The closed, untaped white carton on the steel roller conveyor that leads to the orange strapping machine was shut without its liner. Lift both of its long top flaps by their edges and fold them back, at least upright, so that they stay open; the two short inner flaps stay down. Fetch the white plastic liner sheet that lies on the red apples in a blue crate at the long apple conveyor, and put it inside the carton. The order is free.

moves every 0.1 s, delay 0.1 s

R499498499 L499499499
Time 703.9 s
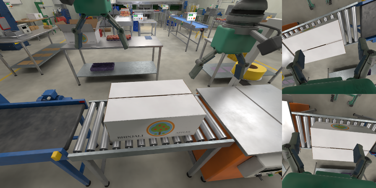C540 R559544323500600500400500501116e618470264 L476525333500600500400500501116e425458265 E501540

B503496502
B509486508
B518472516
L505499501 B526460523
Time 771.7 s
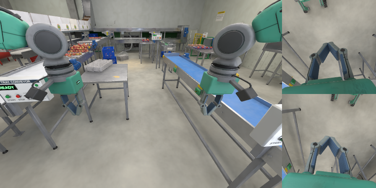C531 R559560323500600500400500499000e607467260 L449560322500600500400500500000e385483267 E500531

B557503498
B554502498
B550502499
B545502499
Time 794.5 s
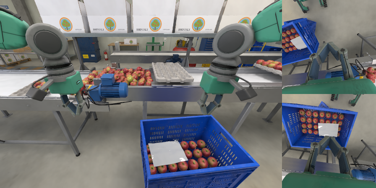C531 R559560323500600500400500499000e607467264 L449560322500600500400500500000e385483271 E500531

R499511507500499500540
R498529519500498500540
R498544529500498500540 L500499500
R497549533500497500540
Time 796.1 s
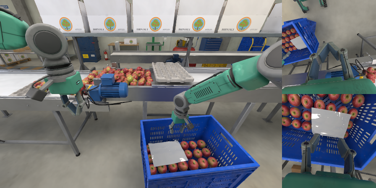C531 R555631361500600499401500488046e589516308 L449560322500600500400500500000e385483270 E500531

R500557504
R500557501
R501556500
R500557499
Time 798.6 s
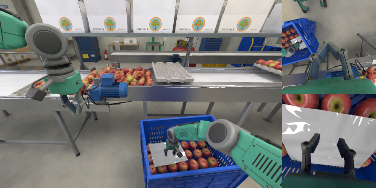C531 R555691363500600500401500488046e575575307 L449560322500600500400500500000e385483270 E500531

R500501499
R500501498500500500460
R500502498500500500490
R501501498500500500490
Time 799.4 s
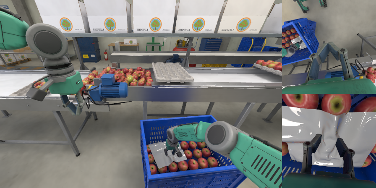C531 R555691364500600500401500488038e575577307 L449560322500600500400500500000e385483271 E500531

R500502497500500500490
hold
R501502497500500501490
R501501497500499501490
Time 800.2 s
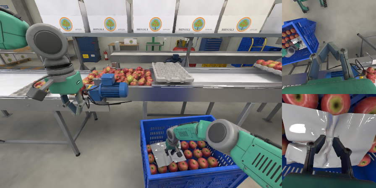C531 R554690364500600500401500488020e575575307 L449560322500600500400500500000e385483270 E500531

hold
R502501498500500500495
hold
hold
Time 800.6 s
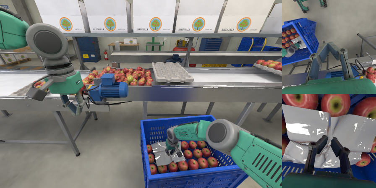C531 R554690364500600500401500488009e575575307 L449560322500600500400500500000e385483270 E500531

hold
hold
R501500498
hold
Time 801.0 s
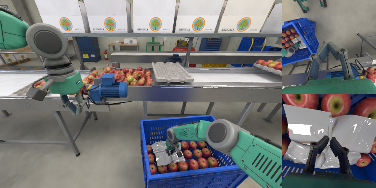C531 R555691364500600500401500488003e575575307 L449560322500600500400500500000e385483270 E500531

hold
R501501498500500500490
hold
hold
hold
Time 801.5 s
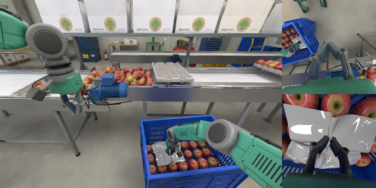C531 R555691364500600500401500488003e575576307 L449560322500600500400500500000e385483270 E500531

hold
R501493498
R501485498
R501468499
R501453498
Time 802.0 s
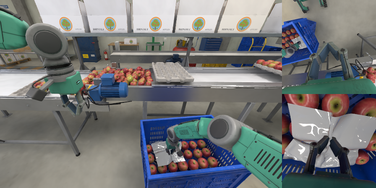C531 R554687363500600500401500488003e576572308 L449560322500600500400500500000e385483270 E500531

R501442499
R501441499
R500441499
R501441499e512454500
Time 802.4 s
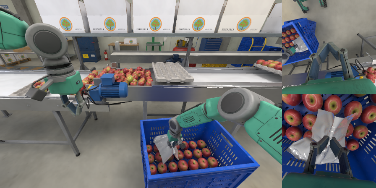C531 R554665363500600501401500488003e579549313 L449560322500600500400500500000e385483270 E500531

R501441499
R501441499
R501442499
R501442499
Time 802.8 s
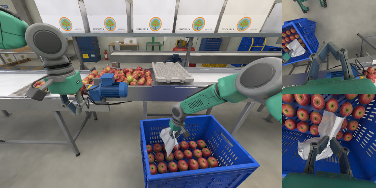C531 R554642363500600501401500488003e584528312 L449560322500600500400500500000e385483270 E500531

R500442499
R500442499
R501443499e510470488
R501443498e511472487
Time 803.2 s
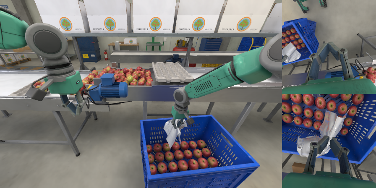C531 R554619363500600501401500488003e586511307 L449560322500600500400500500000e385483270 E500531

R501443496
R501443493
R500444490
R500444488
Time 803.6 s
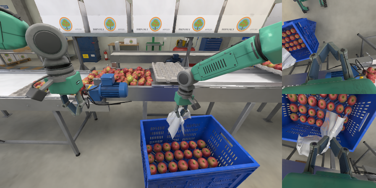C531 R554596361500600501401500488003e591497300 L449560322500600500400500500000e385483270 E500531

R500445485499501500500e508474480
R501445482499502500500e509475478
R501447479499502500500e508475476
R500448476500503500500e506475474
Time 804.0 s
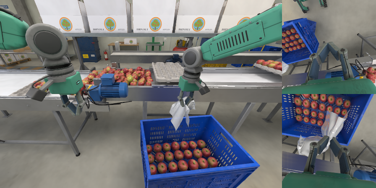C531 R554574355500600500401500490003e594485290 L449560322500600500400500500000e385483270 E500531

R499449474500503500500
R500449471499503500500
R500450470499502500500
R500451470499502500500
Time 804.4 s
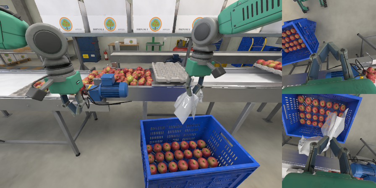C531 R554554345500600500400500493003e597473278 L449560322500600500400500500000e385483270 E500531

R500452470499503500500e506483472
R500452470e507485473
R500451470500503500500e506487472
R500454471
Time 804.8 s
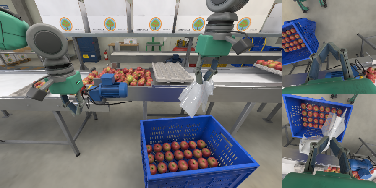C531 R554534333500600500400500496003e600465264 L449560322500600500400500500000e385483270 E500531

R501470481
R501488492499501500500
R501499500
hold
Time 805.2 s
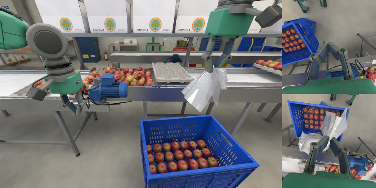C531 R554524327500600500400500499003e602462256 L449560322500600500400500500000e385483271 E500531

hold
hold
hold
hold
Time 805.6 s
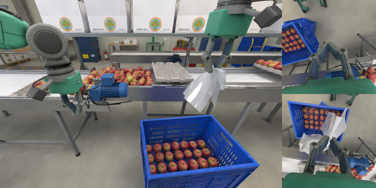C531 R554524327500600500400500499003e601462257 L449560322500600500400500500000e385483271 E500531

hold
B501502504
B501506510
B502511517
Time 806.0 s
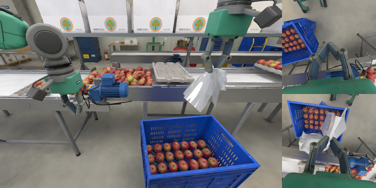C531 R554524327500600500400500499003e601462256 L449560322500600500400500500000e385483271 E500531

B502516523
B503521530
B504525536
B504529543
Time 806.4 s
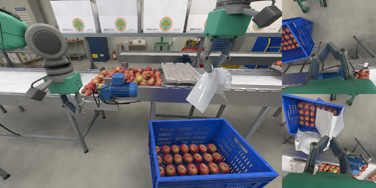C531 R553525327500600500400500499003e601462255 L448560322500600500400500499000e385483272 E500531

B504532549
B505536555
B505539560
B505543565
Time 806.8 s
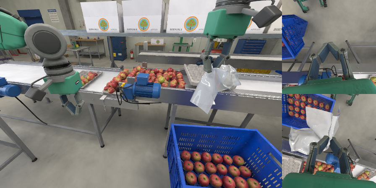C531 R553524327500600500400500499003e602462254 L448560322500600500400500500000e386484272 E500531

B505546569
B506549574
B506551578
B506554582
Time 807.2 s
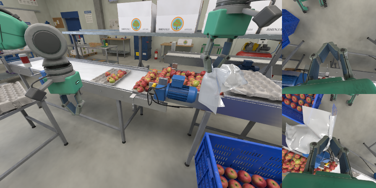C531 R553524327500600499400500499003e603462253 L448560322500600500400500500000e387483273 E500531

B506556584
B506558586
B505559588
B505559590
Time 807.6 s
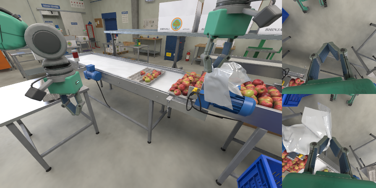C531 R554524327500600499400500499003e604462253 L449560322500600500400500500000e388483273 E500531

B506560591
B506560591
B506560590
B505559590
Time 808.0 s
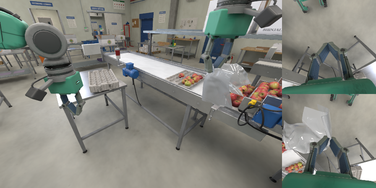C531 R554524327500600499400500499003e605462252 L449560322500600500400500500000e389483273 E500531

B506559589
B506558587
B506556584
B505554581
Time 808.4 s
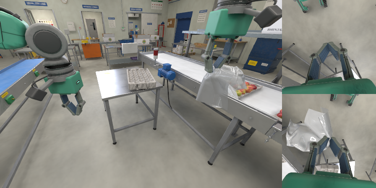C531 R554524327500600499400500499003e605462253 L449560322500600500400500500000e389483273 E500531

B505552578
B505549575
B505545570
B505543566
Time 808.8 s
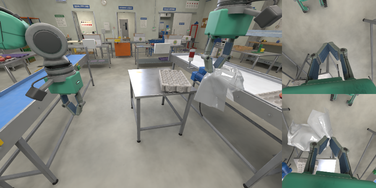C531 R554524327500600499400500499003e605462253 L449560322501600500400501500000e389483273 E500531

B505540560
B505536555
R502499498 B505532549
B504528543
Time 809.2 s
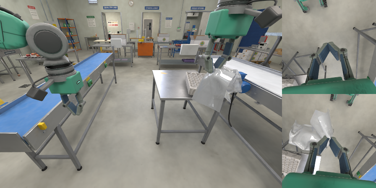C531 R554524327500600499400500499003e605462254 L450560322501600500400501500000e389483272 E500531

B503525537
B503520531
B503516524
B502511517
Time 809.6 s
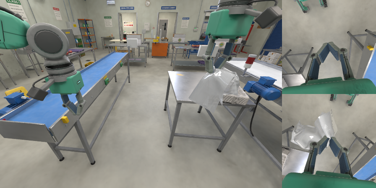C531 R555524327500600500400500499003e604462255 L450560322501600500400501500000e388483272 E500531

B501507510
hold
B503500501
B507500499
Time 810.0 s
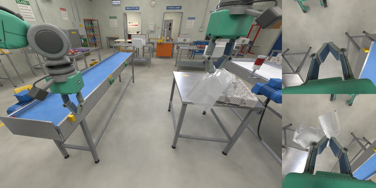C531 R555524327500600500400500499003e603462256 L450560322501600500400501500000e387483271 E500531

B512501499
B516501498
B521501498
B525502498
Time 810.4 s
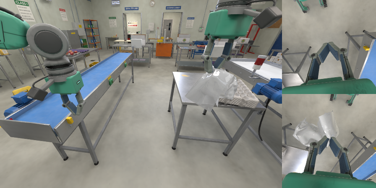C531 R554524327500600500400500499003e601462256 L449560322500600500400500499000e385483270 E500531

B530502498
B534502497
B538502496
B542502496
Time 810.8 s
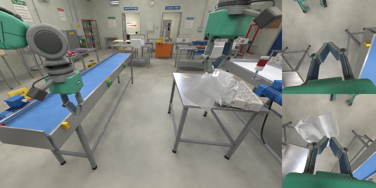C531 R554524327500600500400500499003e601462255 L449560322500600500400500500000e385483269 E500531

B546502496
B550503496
B553503496
B557503496
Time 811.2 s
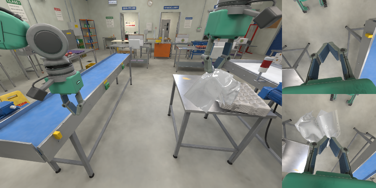C531 R554524327500600500400500499003e601462254 L449560322500600500400500500000e385483268 E500531

B560503495
B563504495
B565504494
B568504494
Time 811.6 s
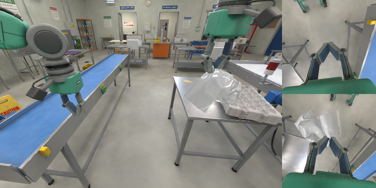C531 R554524327500600500400500499003e601462254 L449560322500600500400500500000e385483267 E500531

B571504494
B573504494
B574504494
B576504494
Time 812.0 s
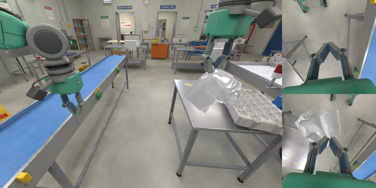C531 R554524327500600500400500499003e602462253 L449560322500600500400500500000e385483266 E500531

B578504494
B579504493
B579504493
B580504493
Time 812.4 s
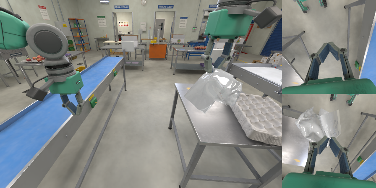C531 R554524327500600500400500499003e602462253 L449560322500600500400500500000e385483266 E500531

B580505494
B581505493
B581505493
B580504493
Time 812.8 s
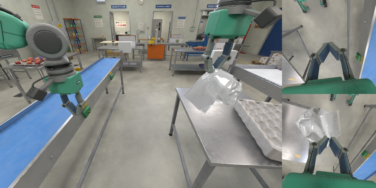C531 R554524327500600500400500499003e601462253 L449560322500600500400500500000e385483266 E500531

B580504494
B578504494
B577504494
B575504493
